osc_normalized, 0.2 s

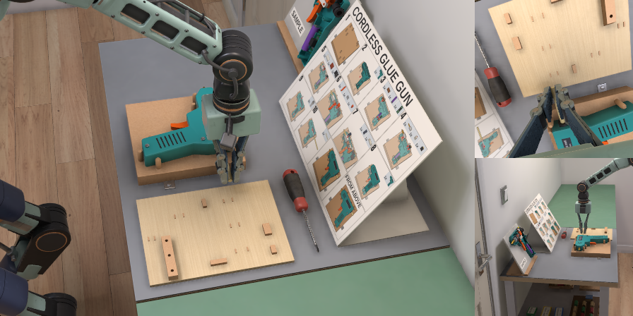R 552 -169 882, 0 0 -100, -100 2 0, 9. Base. Camera 338 -1027 1880, 17 66 -73, 97 -23 3

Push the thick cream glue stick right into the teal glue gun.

[0.006, 0.108, -0.002, 0.000, 0.000, 0.000, 1.00, 0.000, 0.000, 0.000]
